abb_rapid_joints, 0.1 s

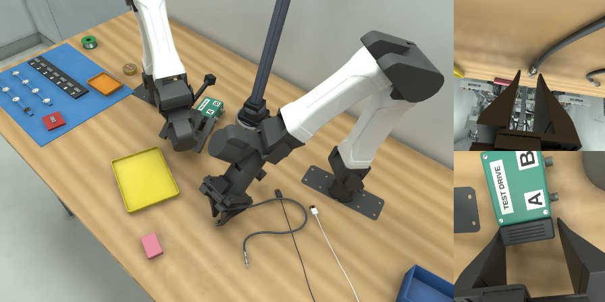R joints 54 6 130 61 73 44, 91 -121 25, -41 -6 -91, -13 99 -1, 75. L joints 48 -8 144 6 111 25, 303 97 20, 65 -19 -73, 27 96 -1, 25. Camera 621 315 719, -54 -35 -77, -56 83 2
T_ROB_R: MoveAbsJ [54.2,6.0,130.0,61.3,72.8,44.4], vmax, fine, tool0;
T_ROB_R: g_MoveTo 75.0;
T_ROB_L: MoveAbsJ [47.8,-8.1,143.8,6.1,110.9,24.8], vmax, fine, tool0;
T_ROB_L: g_MoveTo 24.9;

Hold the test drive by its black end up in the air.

T_ROB_R: MoveAbsJ [54.7,6.4,131.4,59.2,72.7,44.9], vmax, fine, tool0;
T_ROB_L: MoveAbsJ [47.8,-7.0,144.6,4.4,110.9,24.8], vmax, fine, tool0;
